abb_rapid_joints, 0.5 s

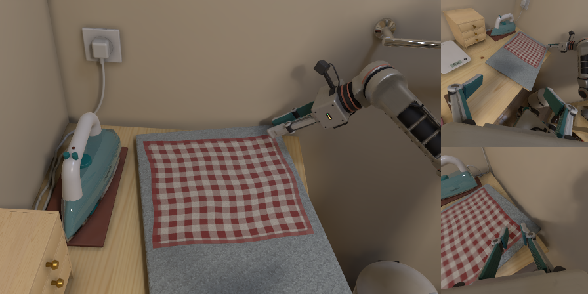R joints -8 20 38 122 54 -92 -155, 479 -616 75, 71 -25 -66, -33 -94 0, 32. L joints 73 44 -61 136 -130 77 13, 448 32 291, 34 -68 -65, -84 -52 11, 144. Torso joints 317. Camera 643 294 768, -2 -76 -64, -100 -2 6
T_ROB_R: MoveAbsJ [-7.6,19.7,37.7,122.3,54.4,-91.6,-154.9], vmax, fine, tool0;
T_ROB_R: g_MoveTo 31.7;
T_ROB_L: MoveAbsJ [72.6,44.3,-60.9,135.9,-129.8,77.3,12.6], vmax, fine, tool0;
T_ROB_L: g_MoveTo 144.0;
Set_torso [317.3];

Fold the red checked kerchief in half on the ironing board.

T_ROB_R: MoveAbsJ [-9.3,22.0,36.0,119.9,52.8,-86.8,-154.3], vmax, fine, tool0;
